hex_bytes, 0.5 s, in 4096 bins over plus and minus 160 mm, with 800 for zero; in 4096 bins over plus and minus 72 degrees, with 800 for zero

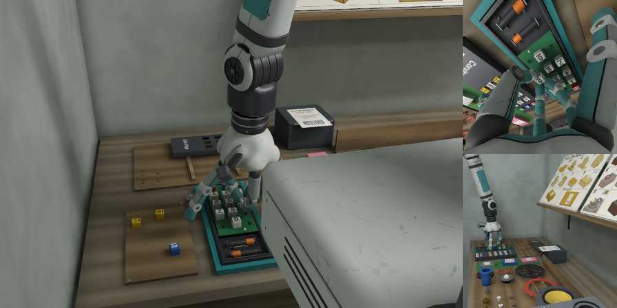R 25 417 634, -3 99 10, -22 -10 97, 15, tips 0 -15 147, 104 -33 136, 9 13 147, -9 13 147, -106 -35 135. Base. Camera 1289, 0 46 89, 100 0 0

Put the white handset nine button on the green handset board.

7EE7FD84A7FD80680DFFB8008008008008008008008008008007EB7FA80E802801800800800
